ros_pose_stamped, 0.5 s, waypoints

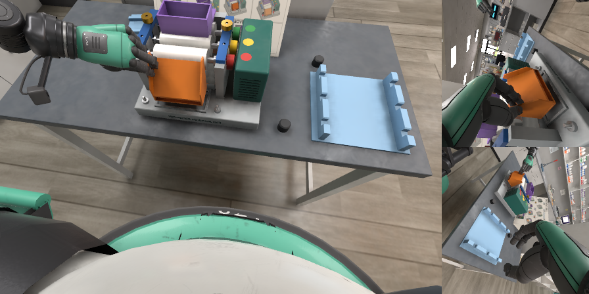R 332 -482 1123, 45 -4 -89, 16 99 3, 38, tips 15 21 124, 24 73 125, 6 73 125, -10 40 66, -21 39 60. L 428 236 964, 51 -25 -82, 6 96 -25, 0, tips 15 -42 123, 24 -53 126, 6 -55 125, -10 -43 55, -22 -42 51. Base. Head 9 60. Camera 106 10 1298, 41 8 -91, 15 -99 -2
right_pose: {position: {x: 0.3318, y: -0.4825, z: 1.1233}, orientation: {x: 0.083, y: 0.969, z: -0.002, w: 0.231}}
right_gripper: {position: 0.0376}
right_thumb: {thumb_x: 0.0154, thumb_y: 0.0206, thumb_z: 0.1243}
right_index: {index_x: 0.0236, index_y: 0.0732, index_z: 0.1252}
right_middle: {middle_x: 0.0060, middle_y: 0.0732, middle_z: 0.1250}
right_ring: {ring_x: -0.0102, ring_y: 0.0399, ring_z: 0.0663}
right_little: {little_x: -0.0214, little_y: 0.0389, little_z: 0.0596}
left_pose: {position: {x: 0.4275, y: 0.2360, z: 0.9636}, orientation: {x: -0.003, y: 0.955, z: -0.132, w: 0.267}}
left_gripper: {position: 0.0000}
left_thumb: {thumb_x: 0.0151, thumb_y: -0.0419, thumb_z: 0.1233}
left_index: {index_x: 0.0236, index_y: -0.0530, index_z: 0.1258}
left_middle: {middle_x: 0.0063, middle_y: -0.0545, middle_z: 0.1253}
left_ring: {ring_x: -0.0101, ring_y: -0.0433, ring_z: 0.0555}
left_little: {little_x: -0.0219, little_y: -0.0417, little_z: 0.0506}
base: {forward: 0.0000, left: 0.0000, turn_left: 0.000}
head: {pan: 0.152, tilt: 1.046}

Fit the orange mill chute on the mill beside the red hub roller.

right_pose: {position: {x: 0.3320, y: -0.4825, z: 1.1233}, orientation: {x: 0.083, y: 0.969, z: -0.002, w: 0.231}}
right_thumb: {thumb_x: 0.0154, thumb_y: 0.0202, thumb_z: 0.1243}
right_index: {index_x: 0.0234, index_y: 0.0737, index_z: 0.1255}
right_middle: {middle_x: 0.0060, middle_y: 0.0728, middle_z: 0.1254}
right_ring: {ring_x: -0.0102, ring_y: 0.0399, ring_z: 0.0665}
right_little: {little_x: -0.0212, little_y: 0.0390, little_z: 0.0598}
left_pose: {position: {x: 0.4345, y: 0.2368, z: 0.9466}, orientation: {x: 0.000, y: 0.953, z: -0.132, w: 0.272}}
left_thumb: {thumb_x: 0.0250, thumb_y: -0.0860, thumb_z: 0.0923}
left_index: {index_x: 0.0168, index_y: -0.0248, index_z: 0.1096}
left_middle: {middle_x: 0.0039, middle_y: -0.0286, middle_z: 0.1074}
left_ring: {ring_x: -0.0102, ring_y: -0.0436, ring_z: 0.0553}
left_little: {little_x: -0.0215, little_y: -0.0417, little_z: 0.0505}
base: {forward: 0.0002, left: 0.0000, turn_left: 0.000}
